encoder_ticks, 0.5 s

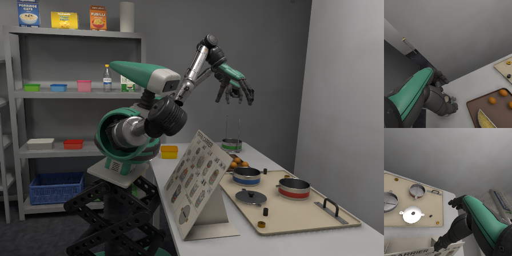R joints 130 37 -57 97 81 -115 55, 495 -136 1169, 0 0 -100, 100 0 0, 96, tips 15 -12 123, 21 106 124, 4 106 125, -13 107 122, -28 104 102. L joints 87 95 -28 100 84 -95 35, 452 514 1084, 9 -14 -99, -87 -49 -1, 37, tips 15 -11 125, 15 -83 126, 6 -44 74, -10 -40 66, -21 -39 59. Torso joints 125. Base. Camera 575 -1299 1312, -19 96 -21, 98 20 3
3526,2473,1397,3155,2971,739,2671,96,15,-12,123,21,106,124,4,106,125,-13,107,122,-28,104,102,3034,3131,1728,3180,3008,967,2449,37,15,-11,125,15,-83,126,6,-44,74,-10,-40,66,-21,-39,59,125,0,0,2048

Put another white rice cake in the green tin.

3525,2474,1396,3156,2970,740,2671,96,15,-12,123,21,106,124,4,106,125,-13,107,122,-28,104,102,3054,3115,1716,3263,3264,1010,2224,37,15,-11,125,15,-83,126,6,-44,74,-10,-40,66,-21,-40,59,125,0,0,2048
